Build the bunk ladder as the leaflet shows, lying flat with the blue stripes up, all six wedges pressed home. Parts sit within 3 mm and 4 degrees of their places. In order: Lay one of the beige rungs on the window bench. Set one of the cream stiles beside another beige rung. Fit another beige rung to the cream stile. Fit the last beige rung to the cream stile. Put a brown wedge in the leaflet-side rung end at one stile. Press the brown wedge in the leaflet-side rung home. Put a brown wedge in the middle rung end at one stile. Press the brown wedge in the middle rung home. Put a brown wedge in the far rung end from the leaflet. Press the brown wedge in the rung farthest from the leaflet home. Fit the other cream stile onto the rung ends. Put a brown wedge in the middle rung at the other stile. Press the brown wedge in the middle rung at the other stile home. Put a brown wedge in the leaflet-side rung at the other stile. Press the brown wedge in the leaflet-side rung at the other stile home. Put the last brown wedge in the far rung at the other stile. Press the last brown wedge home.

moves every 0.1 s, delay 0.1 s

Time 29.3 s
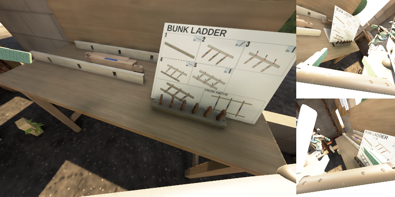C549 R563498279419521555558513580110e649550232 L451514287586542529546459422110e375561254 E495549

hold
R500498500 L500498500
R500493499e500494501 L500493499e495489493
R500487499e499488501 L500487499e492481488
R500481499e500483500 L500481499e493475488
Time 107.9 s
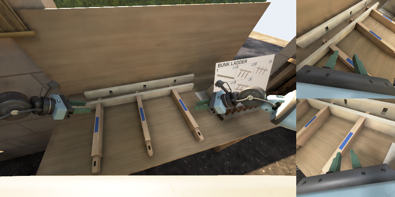C548 R575603334445573540559500581027e645549245 L428595326550570551571501429045e358538236 E500548

R540494492500518500500
R540494492500518500500
R540495493500517500500
R540496493500517500500
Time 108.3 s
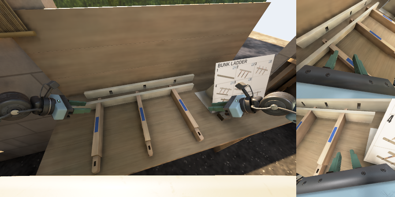C548 R590601331456573552576500565027e648545235 L428595326550570551571501429045e358538236 E500548

R540498492500518499500
R540501491500518499500
R540507491500517500500
R537513492500516500500
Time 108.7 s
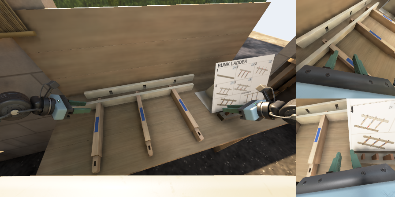C548 R608600327472573562591500542027e649541223 L428595326550570551571501429045e358538236 E500548

R526517495500511500500
R514518497500506500500
R505511499
hold
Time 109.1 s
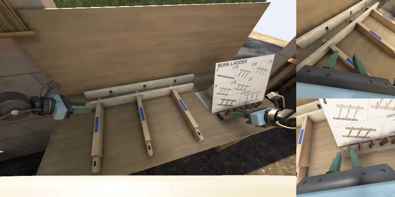C548 R619607324482573566597500526027e650540219 L428595326550570551571501429045e358538236 E500548

hold
R500504507500500500493
R501507514500501500500
R501510517499501499500
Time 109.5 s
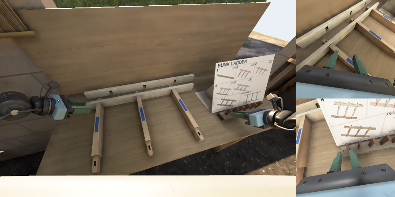C548 R620609326483573566597500525020e650542222 L428594326550570551571501429045e358538236 E500548

R500510517
R499509513
R499507508
R500505504
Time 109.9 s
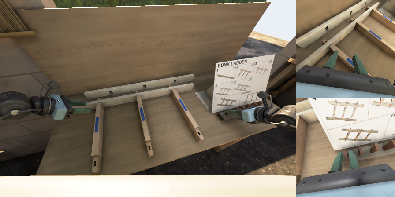C548 R620612332484574566597500525020e649544227 L428595326550570551571501429045e358538236 E500548

hold
hold
R500500499500500500479
hold
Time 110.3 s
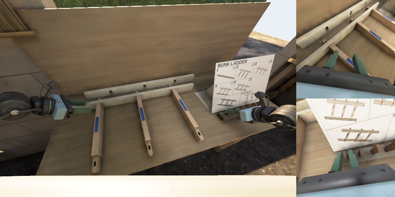C548 R620614333484574566597500525020e649545229 L428595326550570551571501429045e358538236 E500548

R500500500
hold
hold
hold
R500489500
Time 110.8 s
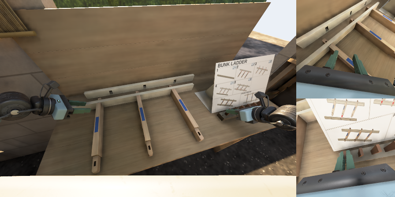C548 R620614333484574566597500525006e649545229 L428595326550570551571501429045e358538236 E500548

R498478500
R491472501
R481471502
R467476503
